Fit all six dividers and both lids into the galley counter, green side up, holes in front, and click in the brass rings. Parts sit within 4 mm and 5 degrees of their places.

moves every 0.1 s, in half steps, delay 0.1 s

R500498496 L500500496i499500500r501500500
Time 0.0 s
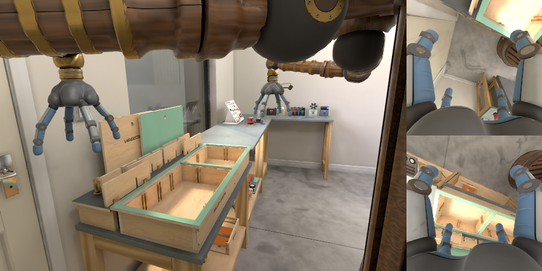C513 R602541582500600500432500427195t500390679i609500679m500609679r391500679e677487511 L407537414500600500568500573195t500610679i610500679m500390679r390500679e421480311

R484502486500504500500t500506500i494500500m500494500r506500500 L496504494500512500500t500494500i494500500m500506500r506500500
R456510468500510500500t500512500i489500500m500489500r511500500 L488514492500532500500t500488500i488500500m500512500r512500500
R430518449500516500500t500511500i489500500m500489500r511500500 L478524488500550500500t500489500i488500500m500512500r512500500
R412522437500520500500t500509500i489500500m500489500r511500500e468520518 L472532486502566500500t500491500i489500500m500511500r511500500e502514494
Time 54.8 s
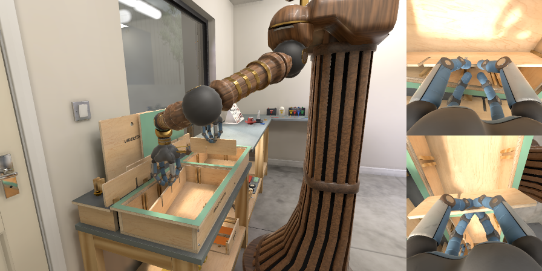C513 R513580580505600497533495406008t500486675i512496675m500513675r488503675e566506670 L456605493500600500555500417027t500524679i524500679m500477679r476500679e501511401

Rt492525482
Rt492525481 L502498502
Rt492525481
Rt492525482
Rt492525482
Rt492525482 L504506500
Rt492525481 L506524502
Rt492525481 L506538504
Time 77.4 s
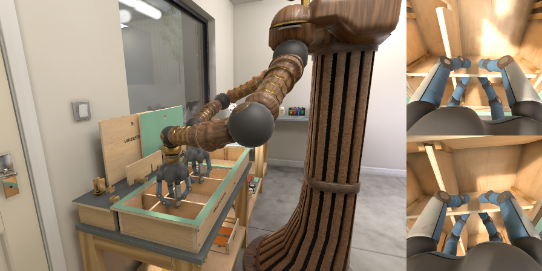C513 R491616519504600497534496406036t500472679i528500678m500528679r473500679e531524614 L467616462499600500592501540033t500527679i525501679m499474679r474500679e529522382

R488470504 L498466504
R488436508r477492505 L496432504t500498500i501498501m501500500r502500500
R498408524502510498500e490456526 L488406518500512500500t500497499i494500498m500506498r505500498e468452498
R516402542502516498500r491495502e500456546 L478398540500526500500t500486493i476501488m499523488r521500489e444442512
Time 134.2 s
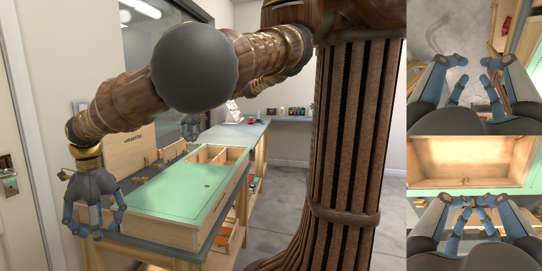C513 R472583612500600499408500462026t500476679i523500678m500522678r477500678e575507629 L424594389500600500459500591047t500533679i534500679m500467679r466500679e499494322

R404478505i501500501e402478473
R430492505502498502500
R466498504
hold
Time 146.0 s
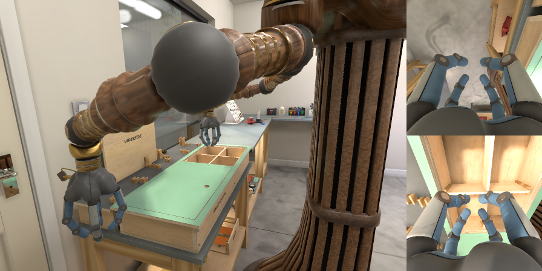C513 R508586608502600499535498406035t500473679i527500678m500528679r473500679e606499636 L424594389500600500459500591047t500533679i534500679m500467679r466500679e499494322

R426418455500530498500
R412434447500536500500
R408442445500538500500e390480489
R408446443500538500500e386476483
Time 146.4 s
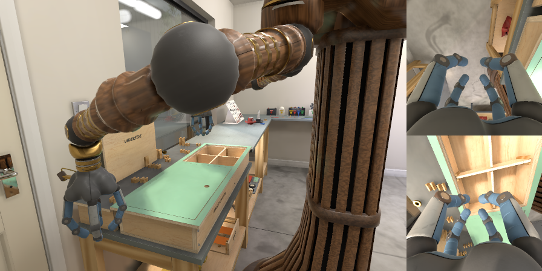C513 R492569598502600498512498401036t500472679i527500678m500528679r472500679e586494635 L424594389500600500459500591047t500533679i534500679m500467679r466500679e499494322

R408444441500538500500e388478477
R408446443500540502500e392480471
R408446445502540502500e392474465
R408446445502538502500
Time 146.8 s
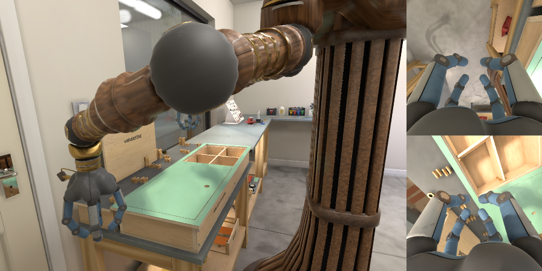C513 R471557586502600498482499402036t500472679i527500678m500528679r472500679e563488629 L424594389500600500459500591047t500533679i534500679m500467679r466500679e499494322

R408444443500538502500
R410446445500538502500
R410446445500538502500e404468443
R410446445502538502500e406462437
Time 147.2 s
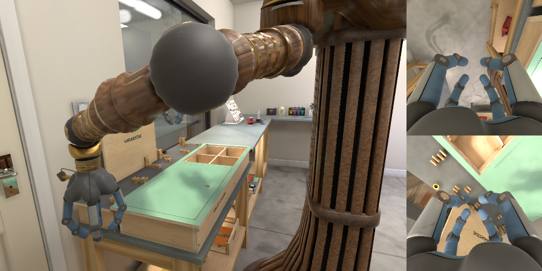C513 R451546573501600499455499411036t500472679i527500678m500528679r472500679e541482618 L424594389500600500459500591047t500533679i534500679m500467679r466500679e500494322

R410446445502538502500e407464429
R410446445502538502500e411468423
R408444447502538502500e415466415 Le494500504
R410446447502538502500e415466405
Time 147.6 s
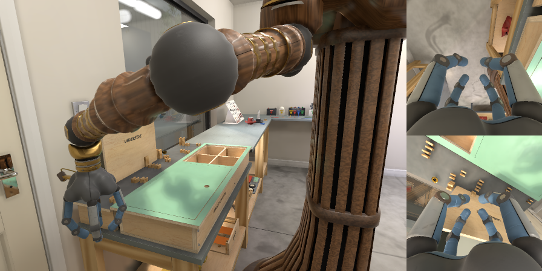C513 R433535562501600499433500426036t500472679i527500678m500528679r472500679e527476606 L424594389500600500459500591047t500533679i534500679m500467679r466500679e500494322

R410446445500538504500e423466401
R410446447502538504500e423464387
R416454451502536502500e431470379
R442490464502526502500e453490408
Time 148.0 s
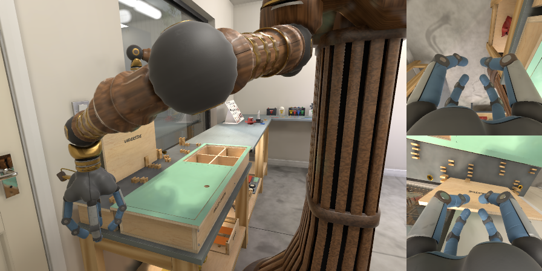C513 R412524550501600500414501448036t500472679i527500678m500528679r472500679e510467585 L424594389500600500459500591047t500533679i534500679m500467679r466500679e500493322

R468526482502516504500
R490526500
R502508506
R506500504
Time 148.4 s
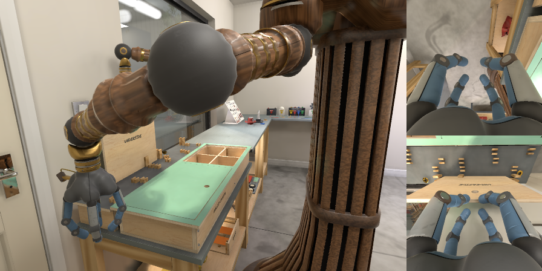C513 R403525544500600500408501461036t500472679i527500678m500528679r472500679e504467573 L424594389500600500459500591047t500533679i534500679m500467679r466500679e499493322

hold
hold
hold
hold
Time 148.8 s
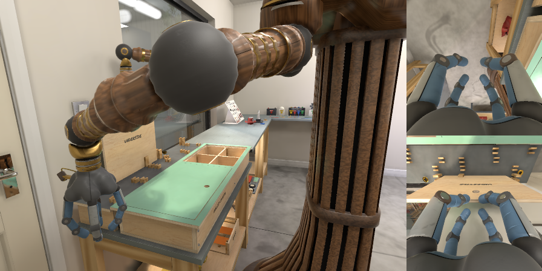C513 R403525544500600500408500460036t500472679i527500678m500528679r472500679e504467573 L424594389500600500459500591047t500533679i534500679m500467679r466500679e500494322

hold
hold
hold
hold
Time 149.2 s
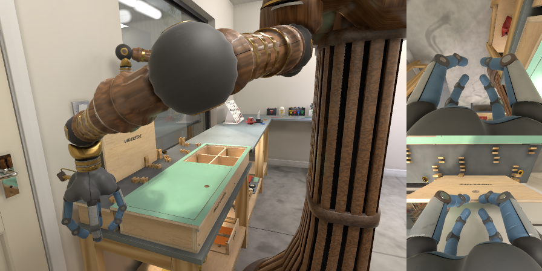C513 R403525544500600500408500460036t500472679i527500678m500528679r472500679e504467573 L424594389500600500459500591047t500533679i534500679m500467679r466500679e500494322

R506498502
hold
hold
hold
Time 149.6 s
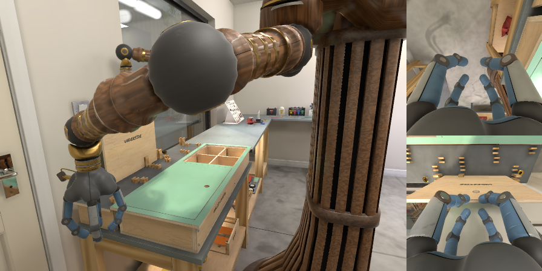C513 R403525545500600500408500460036t500472679i527500678m500528679r472500679e504467573 L424594389500600500459500591047t500533679i534500679m500467679r466500679e500494322

R502514496
R502528494
R504532496
R504528500
R504528502
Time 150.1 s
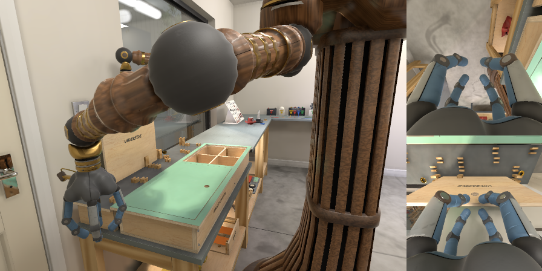C513 R403531543500600500408500460036t500472679i527500678m500528679r472500679e504471573 L424594389500600500459500591047t500533679i534500679m500467679r466500679e500494322

R504526500
R504514500
hold
hold
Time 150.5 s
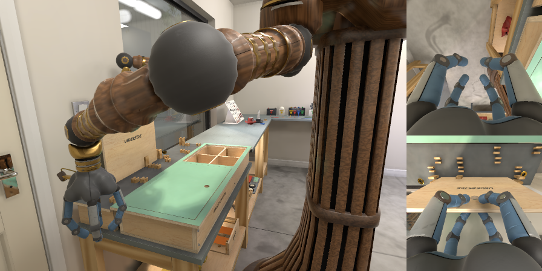C513 R403535543500600500408500460036t500472679i527500678m500528679r472500679e504473573 L424594389500600500459500591047t500533679i534500679m500467679r466500679e500494322

Rt500505500i495500501m500495500r506500500
Ri491500501
Rt500505500i495500500m500494500r506500500
Rt500505500i494500499m500494499r506500499
Rt500501500m500498499r502500499
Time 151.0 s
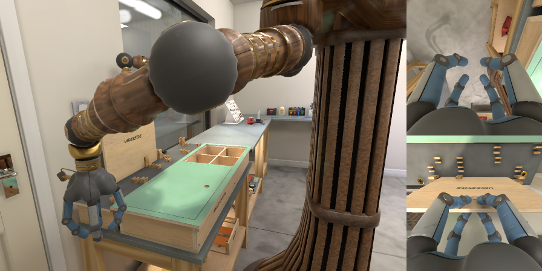C513 R403535543500600500408500460024t500478679i521500679m500522679r479500679e504473573 L424594389500600500459500591047t500533679i534500679m500467679r466500679e500494322

Rt500506497i488500495m500491495r510500495
Rt500514491i476500486m500479487r522499487
Rt500522486i467501477m500468479r532499478
Rt500520487m503471480r530497479
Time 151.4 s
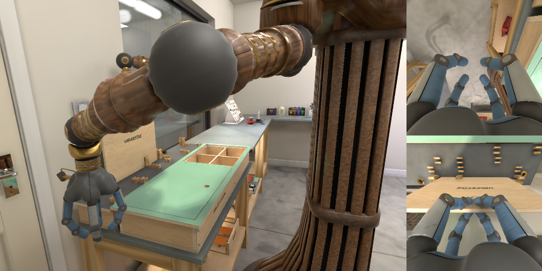C513 R403536543500600500408500460013t500483676i513496676m496515675r484504676e504474573 L424594389500600500459500591047t500533679i534500679m500467679r466500679e500494322

Ri475507482m506474483r528494481
Ri476508483
R504496500500500500500i476509483m507475483r527493481
Rr527492481
hold
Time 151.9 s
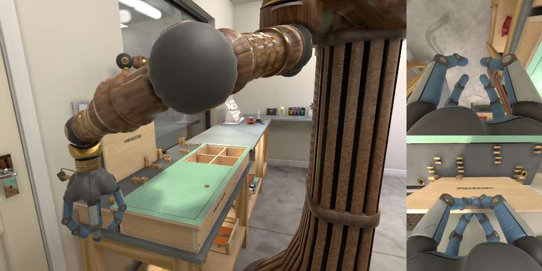C513 R403536544500600500408500461012t500483676i512495675m496515675r485504676e504474573 L424594389500600500459500591047t500533679i534500679m500467679r466500679e500493322

Ri476511483m508475483r527491481
Rt499519488r527490481
R504494500
Rt499519487i476513482m509475483r527489480
hold
Rt499519487i476514482r528487480
hold
R504488500
R504458500t499519487i476515482m510475483r528485480
R504422500t499519488i476516482e492456478
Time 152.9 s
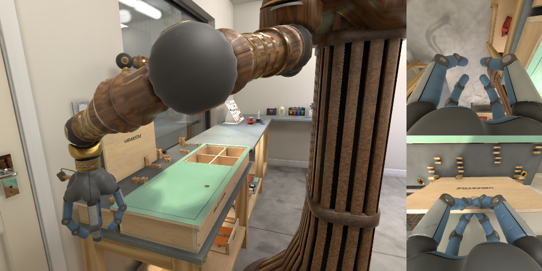C513 R403534543500600500408500461012t500483676i512496675m496515675r485504676e503472573 L424594389500600500459500591047t500533679i534500679m500467679r466500679e500494322

R506404500t499519487m511475483r528484479e490446474
R508412500500500500500t499519487i476517482e492454472
R506446500t498519487r528483479
R504470502t498519487i476518482m512475483
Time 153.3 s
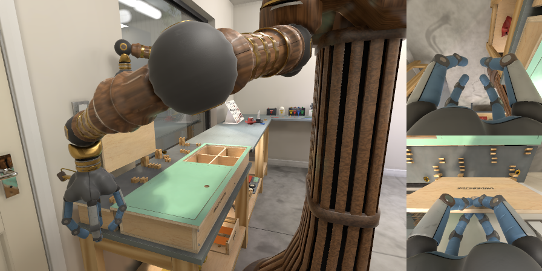C513 R403518543500600500408500461012t500484676i512496675m496515675r485503676e503464572 L424594389500600500459500591047t500533679i534500679m500467679r466500679e500493322

Rt498519488r528482479
Rt498519488i476519482r528481479
R506490502t498519487m513475482r528481478
R514464506t498519487i475520481r528480478
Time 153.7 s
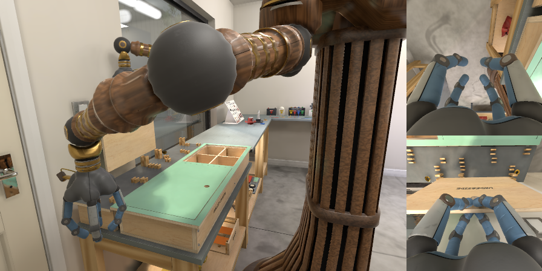C513 R403517543500600500408500461012t500484676i512496675m497515675r485503676e503463571 L424594389500600500459500591047t500533679i534500679m500467679r466500679e500493322

R524442516t498519487i475521481
R552454538t498519487
R578484559t498519487m514475482e547502586
R591500575t498519487e561512600
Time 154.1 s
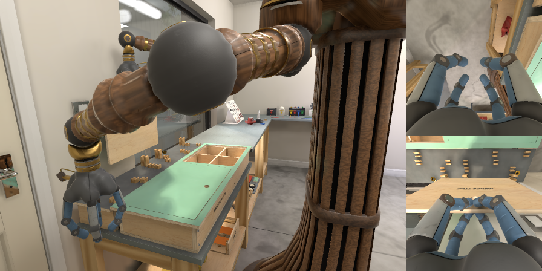C513 R412510550499600501408500461012t500484676i512496676m497515675r485503676e510460584 L424594388500600500459500591047t500533679i534500679m500467679r466500679e500493322

R595502577t498519487e563514592
R595502575t498519487e569514587
R595502571t497519487m515475482e573512581
R595500571t497519487e579492575
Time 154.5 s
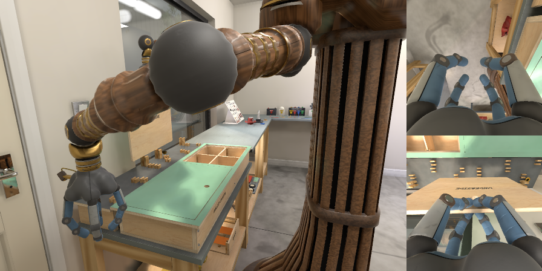C513 R429512565499600501408499461012t500484676i513496676m497515675r485503676e523463601 L424594389500600500459500591047t500533679i534500679m500467679r466500679e500494322

R595502573t497519487e586480569
R595500575t497519487m516475482e586490563
R597502575t497519487e584504557
R595502575t497519487e588510553
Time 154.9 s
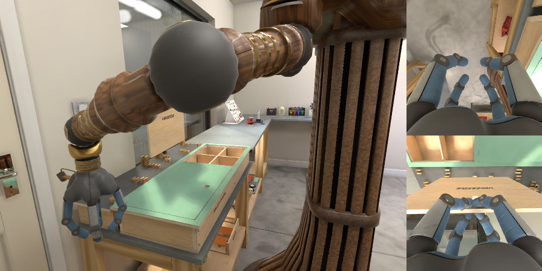C513 R452513583499600501408500461012t500484676i513496676m497515675r485503676e548461621 L424594389500600500459500591047t500533679i534500679m500467679r466500679e500494322

R593502575t497519487e588510547
R593500575t497519487m516475482e588510541
R595502573t497519487m517475482e592512537
R595502573t497519487e596512533
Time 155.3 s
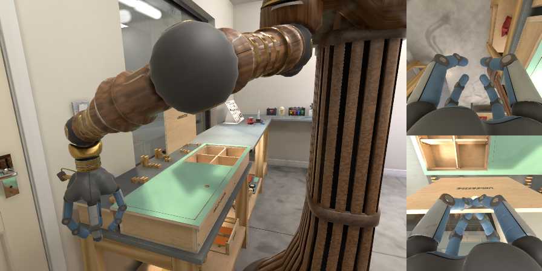C513 R471515599499600500408500461012t500484676i513496676m497515675r485503676e570464632 L424594389500600500459500591047t500533679i534500679m500467679r466500679e500494322

R593500573t497519487e596492525
R590500569t497519487e596472517
R582498561t497519487e584478511
R552496538t497519487m518475482e546490504
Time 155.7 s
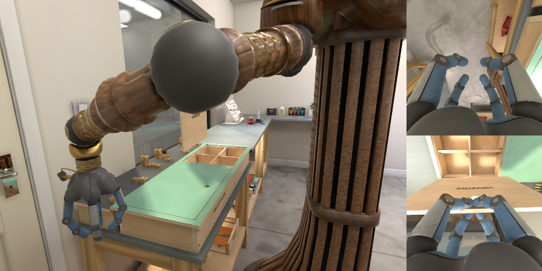C513 R490517614500600500408500461012t500484676i513496676m497515676r485503676e592461637 L424594389500600500459500591047t500533679i534500679m500467679r466500679e500494322

Rt497519487e508496500
R500494498t496519487
Rt496519487m518474481
Rt496519487i474521480
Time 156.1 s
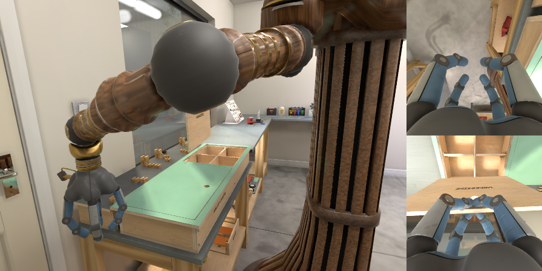C513 R492517616500600500408500461012t500484676i513496676m498515676r485504676e594461637 L424594389500600500459500591047t500533679i534500679m500467679r466500679e499494322

Rt496519487
Rt496519487m519475481
Rt496519487
Rt496519487
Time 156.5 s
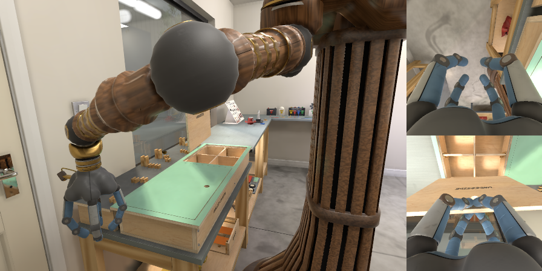C513 R493517616500600500408500461012t500484676i513496676m498516676r485504676e594461637 L424594389500600500459500591047t500533679i534500679m500467679r466500679e500494322

Rt496519487
Rt496519487
R500494496t496519487
Rt496519487
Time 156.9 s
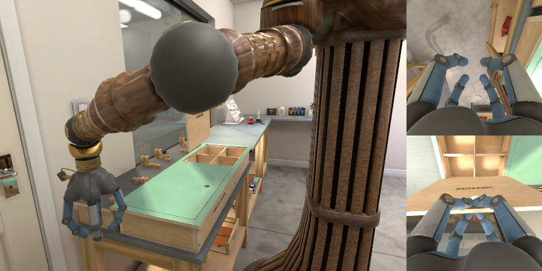C513 R492517616500600500408500461012t500484676i513496676m498516676r485504676e594461637 L424594389500600500459500591047t500533679i534500679m500467679r466500679e499494322

Rt496519487r527480479
Rt496519487
Rt496519487
Rt496519487 B498499500
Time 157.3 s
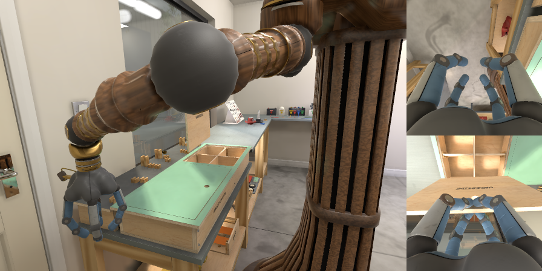C513 R492517616500600500408500461012t500484676i513496676m498516676r485504676e594461637 L424594389500600500459500591047t500533679i534500679m500467679r466500679e500494322

Rt496519487 B489496500
Rt496519487 B476492500
Rt496519487 B462488500
Rt496519487 B452485500
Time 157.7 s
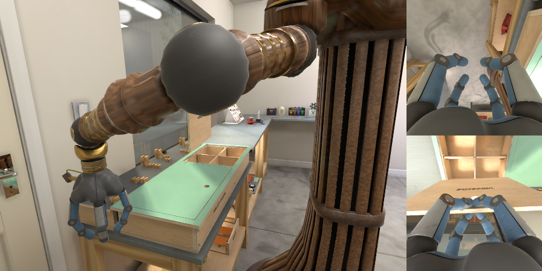C513 R500518615501600500408501461012t500484676i513496676m498515676r485504676e604461636 L433595388500600500459500591047t500533679i534500679m500467679r466500679e510494321

Rt495519487 B446482500
Rt495519487 B445482500
Rt495519487 B448483500
Rt495519487 B457486500
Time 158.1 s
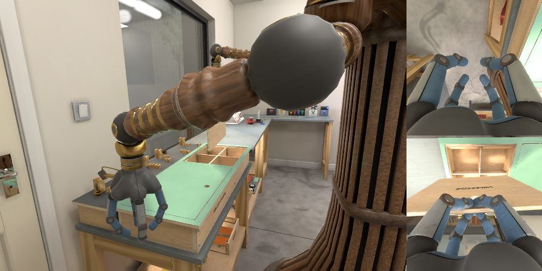C513 R528517614500600500408500461012t500484676i513496676m498515676r485504676e628461635 L459593387499600500459500591047t500533679i534500679m500467679r466500679e534494320

Rt495519487 B468489501
Rt495519487 B481494500
Rt495519487
Rt495519487
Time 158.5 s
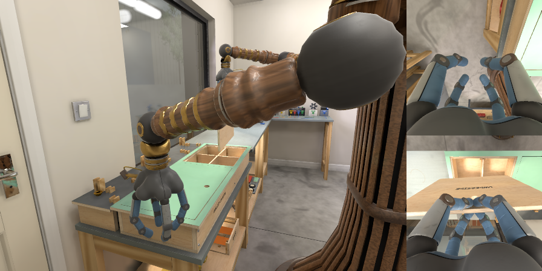C513 R537517614500600500408500461012t500484676i513496676m498515676r485504676e637461634 L469594387499600500459500591047t500533679i534500679m500467679r466500679e544494320

Rt495519487
Rt495519487
Rt495519487
Rt495519487
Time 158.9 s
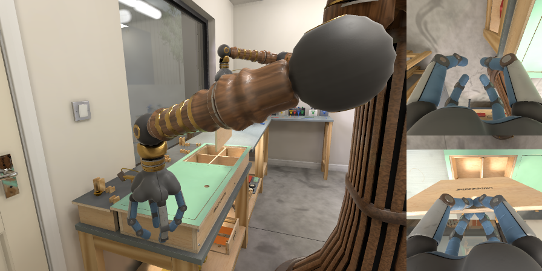C513 R536517613500600500408500461012t500484676i513496676m498515676r485504676e638461634 L468594387500600500459500591047t500533679i534500679m500467679r466500679e544494320

Rt495519487
Rt495519487
Rt495519487
Rt495519487
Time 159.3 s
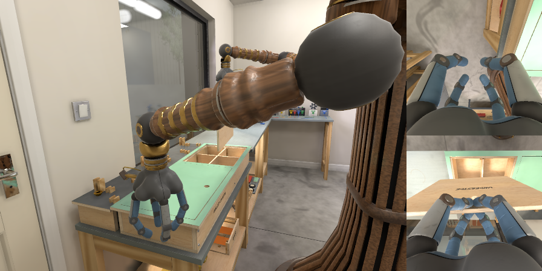C513 R536517614500600500408500461012t500484676i513496676m498515676r485504676e638461634 L468594387500600500459500591047t500533679i534500679m500467679r466500679e544494320

R490492500t495519487
R456490502t495519487
R420492503t495519487
R396494505t495519487e396498479
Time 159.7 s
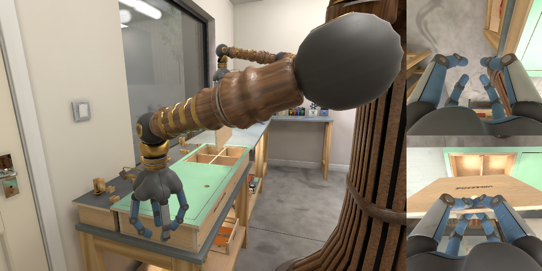C513 R527517614501600500408500461012t500484676i513496676m498516676r485504676e628461633 L468594387500600500459500591047t500533679i534500679m500467679r466500679e544494320

R390494505t495519487e390492471
R390492505t495519487e394494465
R400496505t495519487e396498461
R414508505t495519487e412510463
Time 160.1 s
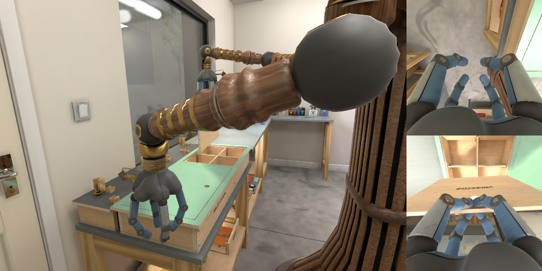C513 R502518615501600499408501461012t500484676i513496676m498515676r485504676e606461626 L468594387500600500459500591047t500533679i534500679m500467679r466500679e544494320

R434524504t495519487e432518470
R462540504t495519487e460526482
R486540502t495519487e482524492
R502520502t495519487e490512496
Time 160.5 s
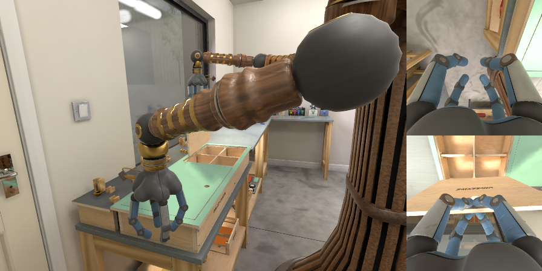C513 R492527616501600500408501461012t500484676i513496676m498515676r485504676e597466622 L468594387500600500459500591047t500533679i534500679m500467679r466500679e544494320

Rt495519487e492500496
Rt495519487
Rt495519487
Rt495519487
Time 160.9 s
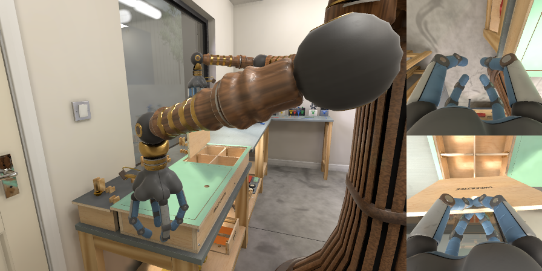C513 R492527616500600500408500461012t500484676i513496676m498515676r485504676e597465622 L468594386500600500459500591047t500533679i534500679m500467679r466500679e544494320

R502494500t495519487
Rt495519487
Rt495519487
Rt495519487
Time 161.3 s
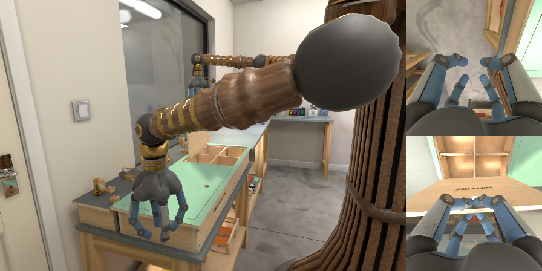C513 R492528616500600500408500461012t500484676i513496676m498515676r485504676e597466622 L468594387500600500459500591047t500533679i534500679m500467679r466500679e544494320

Rt495519487
R506490500t495519487
R508490502t495519487
Rt495519487
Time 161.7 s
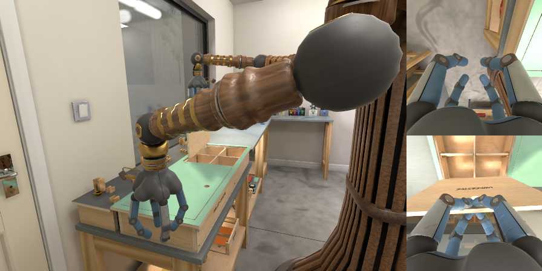C513 R493527616500600500408500461012t500484676i513496676m498515676r485504676e597465623 L468594387500600500459500591047t500533679i534500679m500467679r466500679e544494320

Rt495519487
Rt495519487
Rt495519487
R504500502496502502500t495519487
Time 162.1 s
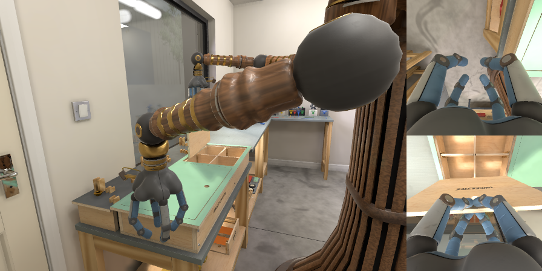C513 R493527616500600500408500461012t500484676i513496676m498515676r485504676e597465623 L468594387500600500459500591047t500533679i534500679m500467679r466500679e544494320

R506512510492506504500t495519487
R508520512492508504500t495519487
R506522506t495519487
R504514502t495519487
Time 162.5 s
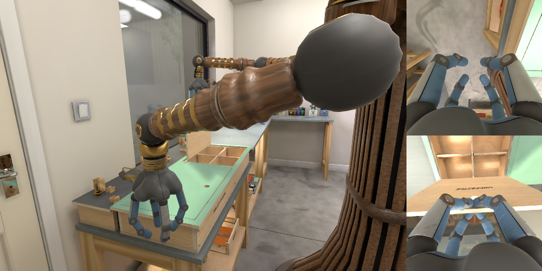C513 R493532618498600495407497465012t500484676i513496676m498515676r485504676e599469624 L468594387500600500459500591047t500533679i534500679m500467679r466500679e544494320

R506502506t495519487
R506494504t495519487
R504494496502500500500t495519487
R500496492504500498500t495519487
